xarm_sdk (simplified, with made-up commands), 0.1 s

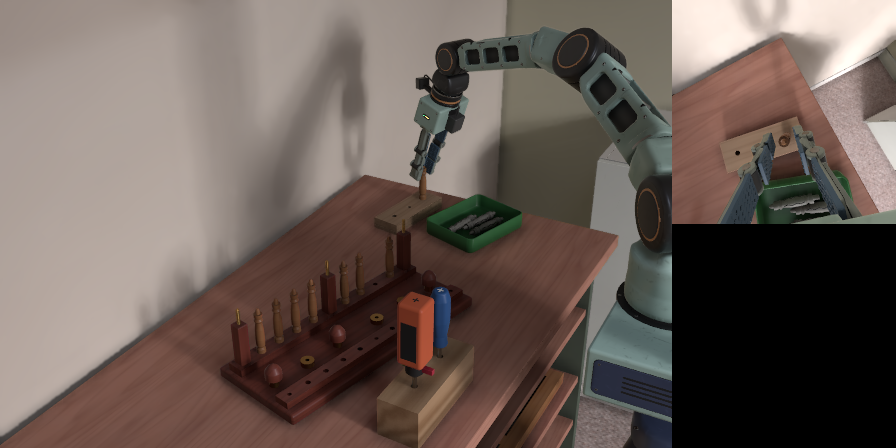R 644 -445 102, 30 -8 -95, -24 -97 0, 31. Base. Camera -139 1143 938, 47 -74 -48, -85 -52 -4
arm.set_servo_cartesian([644.4, -445.1, 102.4, 179.8, -18.0, -14.0])
arm.set_gripper_position(189)
base.move(0.0, 0.0, 0.0)

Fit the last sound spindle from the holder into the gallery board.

arm.set_servo_cartesian([644.5, -445.0, 102.5, 179.8, -18.0, -14.0])
arm.set_gripper_position(41)
base.move(-0.1, -0.1, 0.0)
